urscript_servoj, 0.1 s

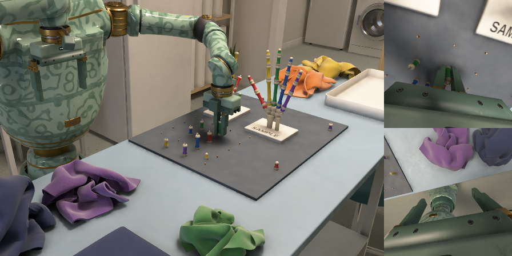R joints 126 44 -89 126 -104 115 -135, 381 -156 1040, 0 0 -100, 0 -100 0, 110. L joints 95 51 -94 95 -125 96 -73, 540 284 831, 2 0 -100, 100 2 2, 14. Torso joints 241. Base. Camera 1238 -661 1391, -59 68 -43, 75 66 2
servoj([2.1944, 0.7682, -1.5531, 2.2017, -1.8181, 2.0089, -2.3575]) # right
rq_move(0) # right
servoj([1.6528, 0.8822, -1.6367, 1.6549, -2.1883, 1.6756, -1.2752]) # left
rq_move(223) # left
set_torso([0.241])
set_base([0.000, 0.000, 0.0000])

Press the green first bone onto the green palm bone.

servoj([2.1947, 0.7673, -1.5525, 2.2023, -1.8179, 2.0090, -2.3560]) # right
servoj([1.7163, 0.9215, -1.6353, 1.6951, -2.1726, 1.7372, -1.3081]) # left
rq_move(254) # left
set_base([0.000, 0.000, -0.0001])
